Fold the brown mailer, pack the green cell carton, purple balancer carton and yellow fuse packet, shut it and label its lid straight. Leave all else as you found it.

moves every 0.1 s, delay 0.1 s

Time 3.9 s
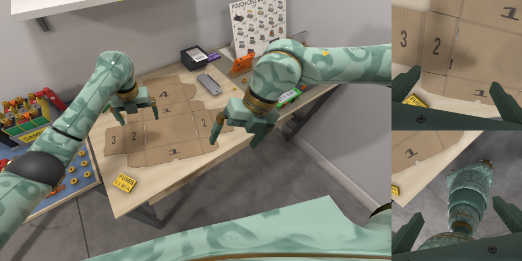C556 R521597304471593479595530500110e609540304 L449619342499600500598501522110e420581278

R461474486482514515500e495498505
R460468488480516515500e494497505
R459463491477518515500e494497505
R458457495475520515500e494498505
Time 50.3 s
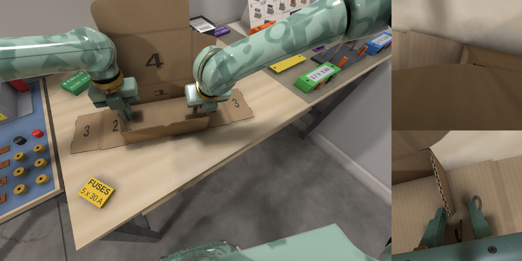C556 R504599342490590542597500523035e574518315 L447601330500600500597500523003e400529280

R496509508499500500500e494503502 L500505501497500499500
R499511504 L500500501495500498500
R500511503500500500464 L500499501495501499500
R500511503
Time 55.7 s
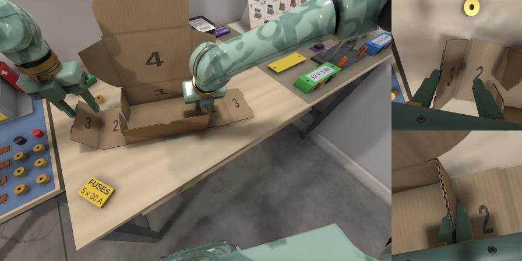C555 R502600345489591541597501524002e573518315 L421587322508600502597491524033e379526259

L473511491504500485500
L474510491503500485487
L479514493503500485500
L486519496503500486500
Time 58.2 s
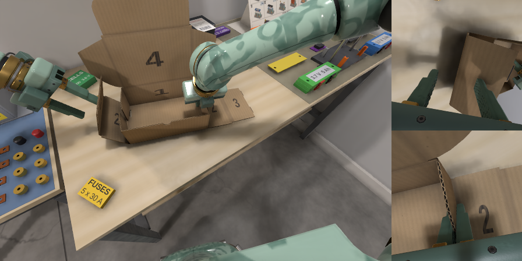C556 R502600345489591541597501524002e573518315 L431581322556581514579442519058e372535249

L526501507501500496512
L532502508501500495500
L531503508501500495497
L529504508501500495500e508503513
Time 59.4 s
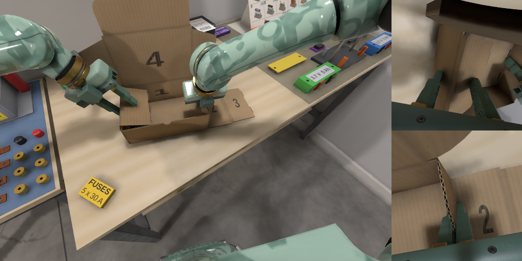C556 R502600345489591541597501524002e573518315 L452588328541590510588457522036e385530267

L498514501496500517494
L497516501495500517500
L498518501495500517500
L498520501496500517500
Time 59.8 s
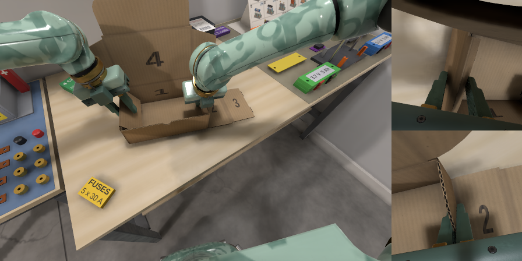C556 R502600345489591541597501524002e573518315 L451593327518598504595482524030e393525274

L498520501497500515500
L498515502498500509500
hold
L497504501499500501500
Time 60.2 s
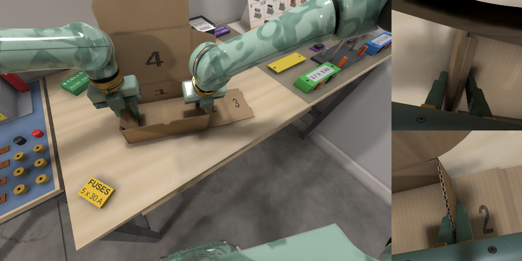C556 R502600345489591541597501524002e573518315 L451598327504600502597496524030e399524279

hold
L498502501
hold
hold
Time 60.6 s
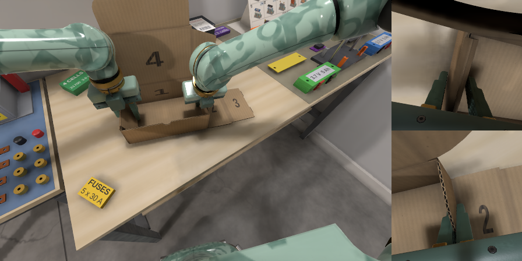C556 R502600345489591541597501524002e573518315 L451598327504600501597496524030e400524279

L497501501499500502500
L495501500499500504489
L494500500
L493499500500500502480
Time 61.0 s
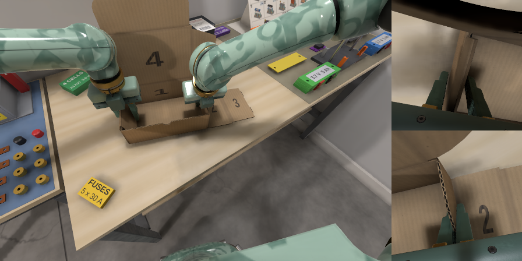C556 R502600345489591541597501524002e573518315 L450598327501600500597499524020e400523279

L493500501506500502500
L497500503512500503500e494491494
L497500504516500504500
L498500504518500505500
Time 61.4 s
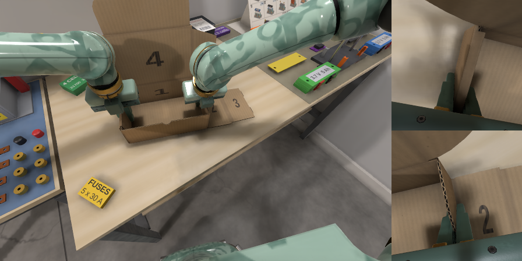C556 R502600345489591541597501524002e573518315 L449598327496599516597500524009e398521277

L498499504518500505500
L498499504518500504500
L498499504517499504500
L498499504517499504500
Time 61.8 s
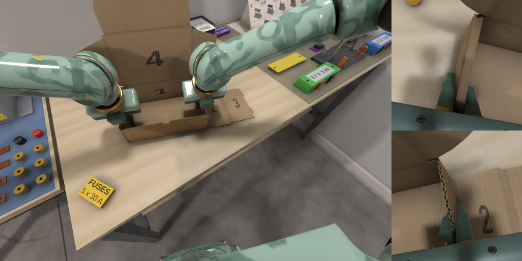C556 R502600345490591541597501523002e572518315 L448598328490591541597500524009e396519275

L499500504514500503500
L499504503511500502500
L499510503508500502500
L499515502
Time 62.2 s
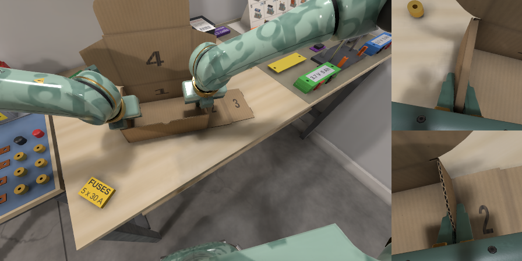C555 R502600345490591541597501523002e572519316 L448597330487584553597500524009e396520275

L499516501
hold
hold
L499516501
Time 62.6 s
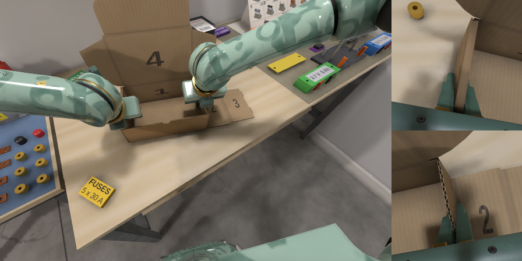C555 R502600345490591541597501523002e572519316 L448597330487583554597500524009e396521276

L499517501
hold
hold
hold
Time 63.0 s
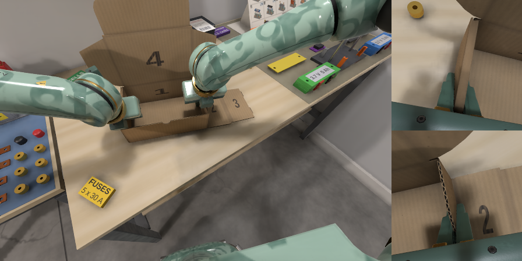C555 R502600345490591541597501523002e572519316 L448598330487584553597500524009e396521276

hold
hold
hold
hold
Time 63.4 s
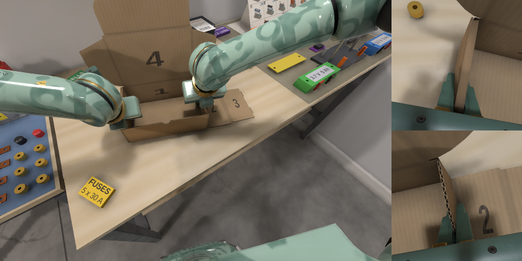C555 R502600345490591541597501523002e572519316 L448598330487584553597500524009e396521276

hold
hold
hold
hold
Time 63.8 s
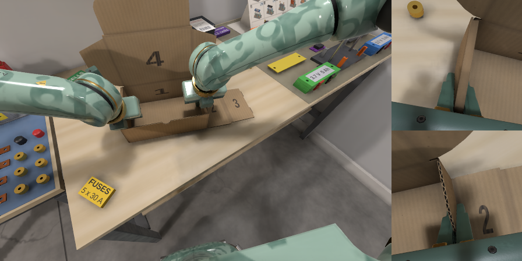C555 R502600345490591541597501523002e572519316 L448598330487584553597500524009e396521276

hold
L499517501
hold
hold
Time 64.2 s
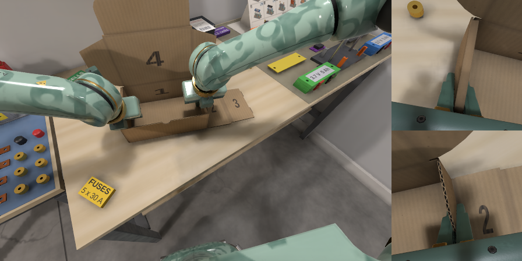C555 R502600345490591541597501523002e572519316 L448598330487584553597500524009e396521276

hold
hold
hold
hold
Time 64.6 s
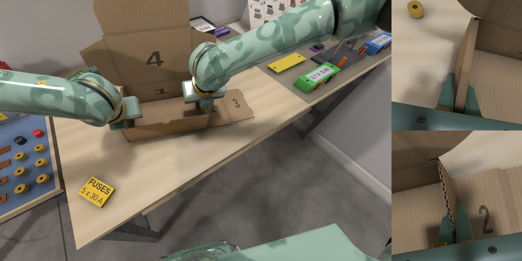C555 R502600345490591541597501523002e572519316 L448598330487584553597500524009e396521276

L499518501
hold
hold
hold
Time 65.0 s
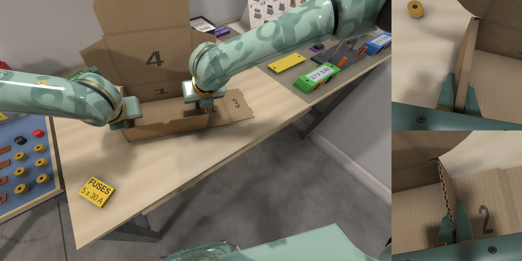C555 R502600345490591541597501523002e572519316 L448598330487584553597500524009e396521276

hold
hold
hold
hold
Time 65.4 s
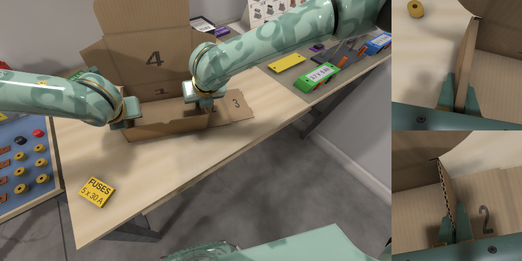C555 R502600345490591541597501523002e572519316 L448598330487584553597500524009e396521276

hold
hold
hold
hold
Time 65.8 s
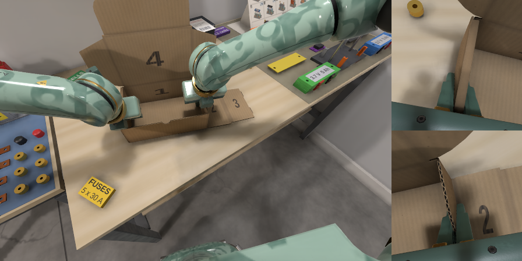C555 R502600345490591541597501523002e572519316 L448598330487584553597500524009e396521276

hold
hold
hold
hold
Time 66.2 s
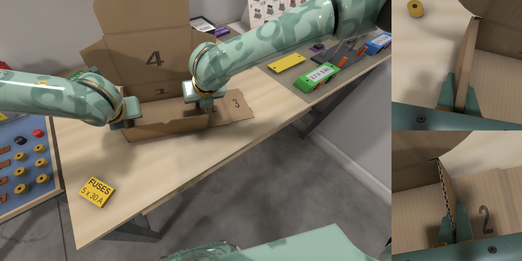C555 R502600345490591541597501523002e572519316 L448598330487584553597500524009e396521276

L499517501504500501500
hold
hold
hold
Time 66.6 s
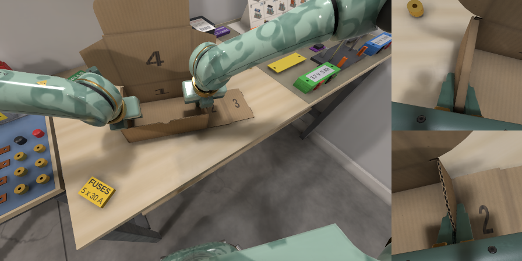C555 R502600345490591541597501523002e572519316 L448598330487584553597500524009e396521276

hold
hold
hold
hold
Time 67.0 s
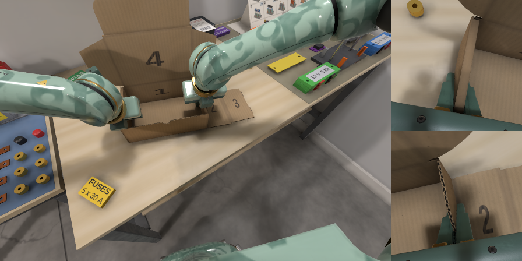C555 R502600345490591541597501523002e572519316 L448598330487584553597500524009e396521276

hold
hold
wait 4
R501503500498500500525 L499515503
R501491498497500499531 L498513504
